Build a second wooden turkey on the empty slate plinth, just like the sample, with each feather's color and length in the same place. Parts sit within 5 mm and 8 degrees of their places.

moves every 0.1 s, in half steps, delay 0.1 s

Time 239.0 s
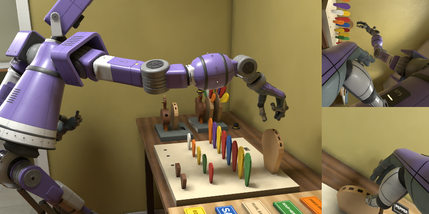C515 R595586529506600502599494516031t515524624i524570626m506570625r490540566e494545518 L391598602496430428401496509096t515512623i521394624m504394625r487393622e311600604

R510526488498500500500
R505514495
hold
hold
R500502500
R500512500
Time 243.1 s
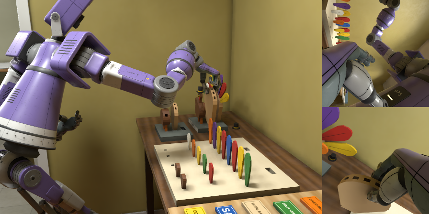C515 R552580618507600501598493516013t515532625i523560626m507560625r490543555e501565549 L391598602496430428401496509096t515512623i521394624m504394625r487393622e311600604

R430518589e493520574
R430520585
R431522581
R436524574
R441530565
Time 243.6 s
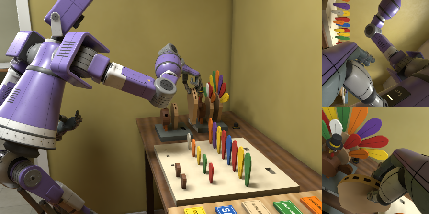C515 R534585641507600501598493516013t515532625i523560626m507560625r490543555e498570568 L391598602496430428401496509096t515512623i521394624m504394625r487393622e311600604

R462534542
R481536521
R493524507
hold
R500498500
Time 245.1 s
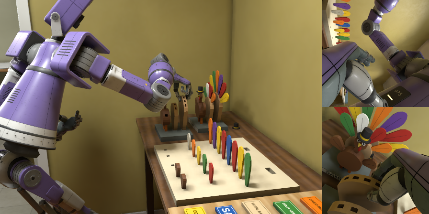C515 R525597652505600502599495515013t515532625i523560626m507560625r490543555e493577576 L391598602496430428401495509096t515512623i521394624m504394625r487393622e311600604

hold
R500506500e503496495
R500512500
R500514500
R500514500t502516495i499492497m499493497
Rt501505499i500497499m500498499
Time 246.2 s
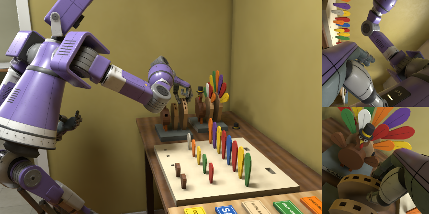C515 R525601652505600502599495515018t515529625i524562626m506562626r490543555e493578575 L391598602496430428401495509096t515512623i521394624m504394625r487393622e311600604

Rt500494500i500508500m500507500r500499505
Rr500498507
Rt500498500r500498506
Rr500499505
R500490500
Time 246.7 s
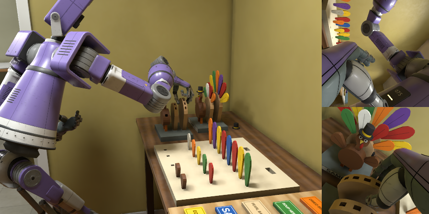C515 R525601652505600502599495515032t515523625i523570626m506570626r490541562e493577575 L391598602496430428401496509096t515512623i521394624m504394625r487393622e311600604

R500472500r500500502
R503454491500494498500t500496500i500504500m500504500
R510448472500486498500t500495500i500505500m500505500r500500501
R519458453497476496500
R523480440495468495500
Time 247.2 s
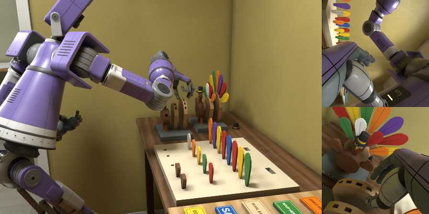C515 R526592649506600502598494519038t514520625i523574626m507573626r490540566e495575573 L391598602496430428401496509096t515512623i521394624m504394625r487393622e311600604

R526492431495464495500
R526498431495464495500
R528498429495464495500e506468394
R528498429495464495500
R526498429495464495500
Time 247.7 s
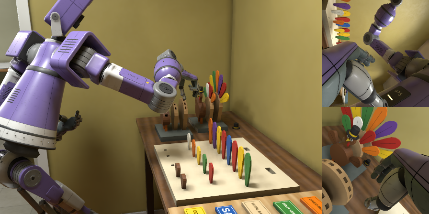C515 R533590632511599500587490549042t514518625i523575626m507575626r490540566e499570549 L391598602497430428401495509096t515512623i521394624m504394625r487393622e311600604

R526498429495464495500
R528496429495462495500
R526496429497462494500
R526498429497464494500
R526498429495464495500
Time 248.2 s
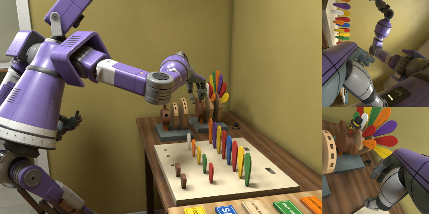C515 R540589613516599501564489576042t514518625i523575626m507575626r490540566e495554523 L391598602497430428401495509096t515512623i521394624m504394625r487393622e311600604

R524498434495464495500
R526498433495464495500
R528496429497464494500e477416481
R528494429497464494500e479456483
R528496429497464494500
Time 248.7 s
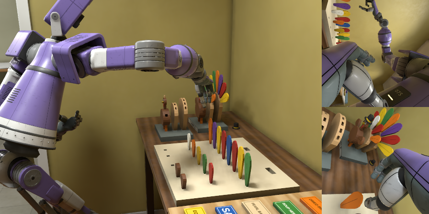C515 R547588595521598502535490593042t514518625i523575626m507575626r490540566e489526511 L391598602496430428401496509096t515512623i521394624m504394625r487393622e311600604

R526498431495462495500
R526498431495462495500
R526498431495462495500
R524498434495464495500
R523498436495464495500
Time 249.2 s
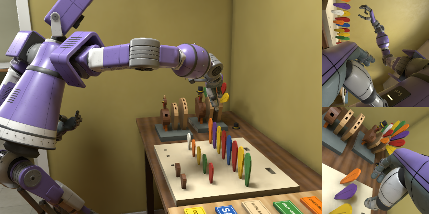C515 R554587576525597507503492600042t514518625i523575626m507575626r490540566e486526507 L391598602497431428401495509096t515512623i521394624m504394625r487393622e311600604

R520498446495470495500
R516500459495478497500
R509500476498488498500
hold
hold
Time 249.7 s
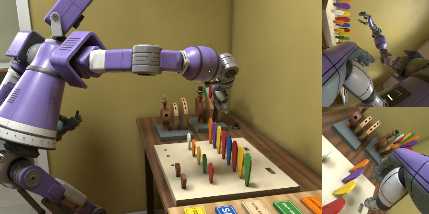C515 R559587564527596510479495598042t514518625i523575626m507575626r490540566e488530508 L391598602497430428401495509096t515512623i521394624m504394625r487393622e311600604

hold
B502499503
B508494510
B517486520
R506504501500498500500 B526479530
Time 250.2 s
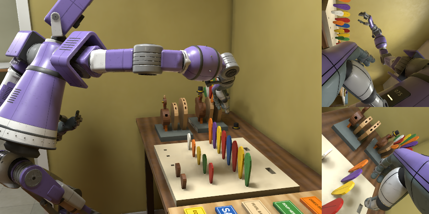C515 R560586566527596510478496597042t514518625i523575626m507575626r490540566e490530510 L391598603497431428400496508096t515512623i521394624m504394625r487393622e312600604

B533474539
B538471546
B541469549
B541468550
B540469548
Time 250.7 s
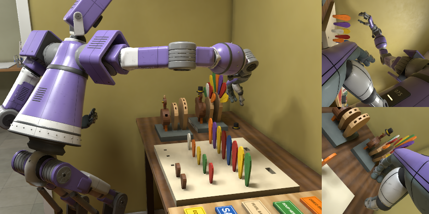C515 R582587597525596514463496593042t514518625i523575626m507575626r490540566e520530532 L409598609508431429400496494096t515512623i521394624m504394625r487393622e330600599

B536472544
B532475538
B523481529
B515488519
B507495509
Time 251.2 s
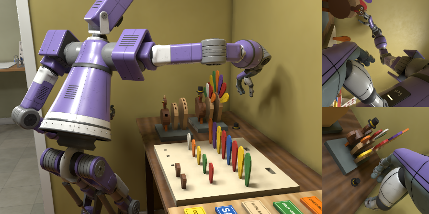C515 R599587633522596518450496586042t514518625i523575626m507575626r490540566e548530559 L427598619519430431402495479096t515512623i521394624m504394625r487393622e350600597

hold
hold
hold
hold
hold
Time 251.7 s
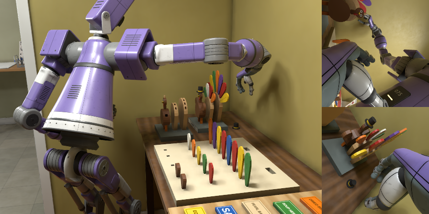C515 R600587636522596518448496585042t514518625i523575626m507575626r490540566e550530562 L428598620519430431403496477096t515512623i521394624m504394625r487393622e352600597

hold
hold
R498516512
R496534529
R493556548
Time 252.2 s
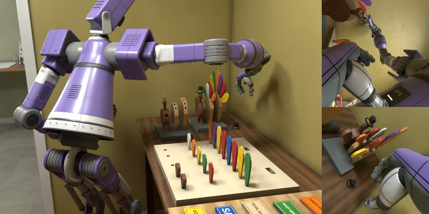C515 R600589638522596518448496585042t514518625i523575626m507575626r490540566e550531562 L428598620519430431403496477096t515512623i521394624m504394625r487393622e352600597

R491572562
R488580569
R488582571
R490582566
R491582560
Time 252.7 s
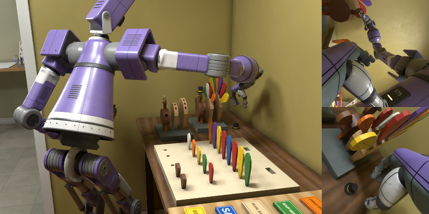C515 R597609655522596518448496585042t514518625i523575626m507575626r490540566e553546574 L428598620520430431403495477096t515512623i521394624m504394625r487393622e352600597

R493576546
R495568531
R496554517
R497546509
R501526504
